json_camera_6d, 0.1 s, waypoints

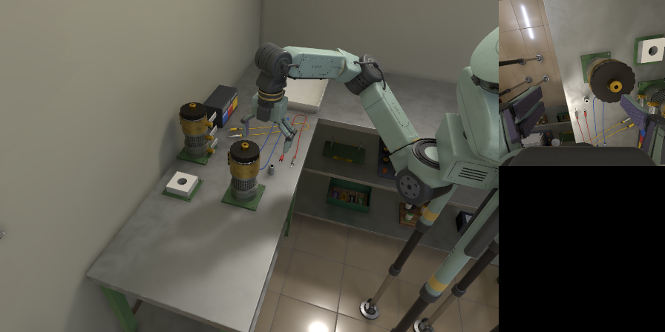R 49 -69 954, -4 75 66, -89 -32 31, 120. Base. Camera 822, 3 -75 -66
{"arm": {"position": [0.049, -0.069, 0.954], "rotation": [-0.449, 0.582, -0.678, -0.893, -0.322, 0.315], "gripper": 0.120}, "base": [0.000, 0.000, 0.000]}

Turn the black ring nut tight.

{"arm": {"position": [0.097, -0.064, 0.939], "rotation": [-0.327, 0.620, -0.713, -0.945, -0.235, 0.229], "gripper": 0.120}, "base": [0.000, 0.000, 0.000]}
